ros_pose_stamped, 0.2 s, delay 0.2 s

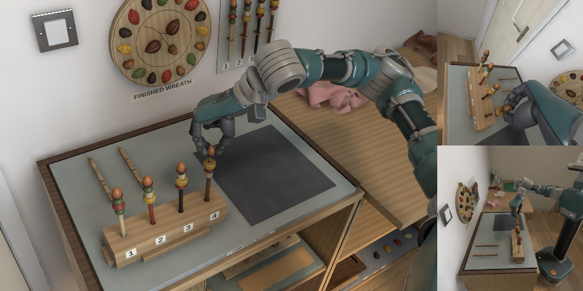R 513 -118 221, 0 0 -100, 96 27 0, 10, tips 15 34 124, 24 60 126, 6 58 125, -10 43 56, -22 42 51. Base. Camera 224 427 785, 33 -66 -67, -87 -49 5
pose: {position: {x: 0.5132, y: -0.1183, z: 0.2213}, orientation: {x: -0.603, y: -0.798, z: 0.001, w: 0.002}}
gripper: {position: 0.0098}
thumb: {thumb_x: 0.0147, thumb_y: 0.0343, thumb_z: 0.1242}
index: {index_x: 0.0239, index_y: 0.0599, index_z: 0.1258}
middle: {middle_x: 0.0056, middle_y: 0.0584, middle_z: 0.1248}
ring: {ring_x: -0.0104, ring_y: 0.0430, ring_z: 0.0559}
little: {little_x: -0.0220, little_y: 0.0418, little_z: 0.0512}
base: {forward: 0.0000, left: 0.0000, turn_left: 0.000}

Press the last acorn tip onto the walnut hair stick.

pose: {position: {x: 0.5137, y: -0.1185, z: 0.2117}, orientation: {x: -0.603, y: -0.798, z: 0.001, w: 0.002}}
gripper: {position: 0.0000}
thumb: {thumb_x: 0.0166, thumb_y: 0.0456, thumb_z: 0.1209}
index: {index_x: 0.0222, index_y: 0.0514, index_z: 0.1229}
middle: {middle_x: 0.0057, middle_y: 0.0553, middle_z: 0.1236}
ring: {ring_x: -0.0107, ring_y: 0.0433, ring_z: 0.0556}
little: {little_x: -0.0214, little_y: 0.0411, little_z: 0.0515}
base: {forward: 0.0000, left: -0.0002, turn_left: 0.000}
